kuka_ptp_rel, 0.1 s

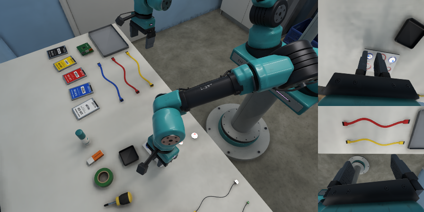R joints 1 29 95 -24 47 3, 662 -356 174, 18 3 -98, 16 -99 0, 94. L joints -14 69 48 -27 60 35, 858 92 51, 18 3 -98, 15 -99 0, 20. Camera 967 275 702, -29 -47 -83, -84 54 -1

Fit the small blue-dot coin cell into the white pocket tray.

R: PTP_REL {A1 -0.01, A2 -0.05, A3 0.06, A4 -0.02, A5 -0.02, A6 0.02}
L: PTP_REL {A1 -0.17, A2 -1.71, A3 1.30, A4 0.10, A5 0.43, A6 -0.08}
L: GRIP(60.0)
